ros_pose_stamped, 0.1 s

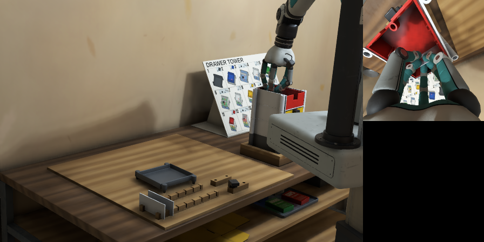R 686 -117 1029, 12 7 -99, 91 40 14, 17, tips 0 -21 146, 11 -4 147, 8 13 149, -8 12 149, -11 -4 146. Base. Camera -932 890 1447, 89 -37 -28, -37 -93 5
pose: {position: {x: 0.6861, y: -0.1169, z: 1.0293}, orientation: {x: 0.545, y: 0.835, z: 0.061, w: 0.031}}
gripper: {position: 0.0173}
thumb: {thumb_x: 0.0000, thumb_y: -0.0207, thumb_z: 0.1463}
index: {index_x: 0.0111, index_y: -0.0043, index_z: 0.1466}
middle: {middle_x: 0.0076, middle_y: 0.0125, middle_z: 0.1489}
ring: {ring_x: -0.0077, ring_y: 0.0124, ring_z: 0.1490}
little: {little_x: -0.0113, little_y: -0.0044, little_z: 0.1459}
base: {forward: 0.0000, left: 0.0000, turn_left: 0.000}

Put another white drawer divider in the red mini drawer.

pose: {position: {x: 0.6833, y: -0.1128, z: 1.0565}, orientation: {x: 0.538, y: 0.840, z: 0.061, w: 0.031}}
gripper: {position: 0.0209}
thumb: {thumb_x: 0.0000, thumb_y: -0.0237, thumb_z: 0.1463}
index: {index_x: 0.0141, index_y: -0.0049, index_z: 0.1466}
middle: {middle_x: 0.0089, middle_y: 0.0142, middle_z: 0.1488}
ring: {ring_x: -0.0097, ring_y: 0.0141, ring_z: 0.1488}
little: {little_x: -0.0143, little_y: -0.0049, little_z: 0.1459}
base: {forward: -0.0001, left: -0.0002, turn_left: 0.000}
